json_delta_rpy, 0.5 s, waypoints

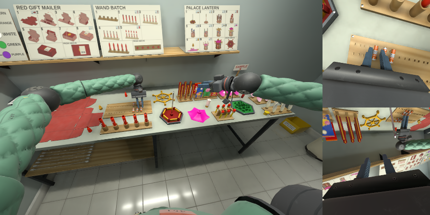R 650 -330 302, 78 46 -42, -51 86 0, 36. L 804 52 55, -42 -1 -91, 0 100 0, 21. Base. Camera 146 -17 615, 74 -11 -67, -15 -99 0

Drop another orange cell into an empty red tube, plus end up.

{"right": {"position": {"x": 0.0, "y": 0.0, "z": -0.1}}, "left": {"position": {"x": 3.4, "y": -0.4, "z": -32.7}, "rotation": {"roll": 0.2, "pitch": 0.1, "yaw": -0.1}}, "base": {"forward": 0.0, "left": 0.0, "turn_left": -0.1}}
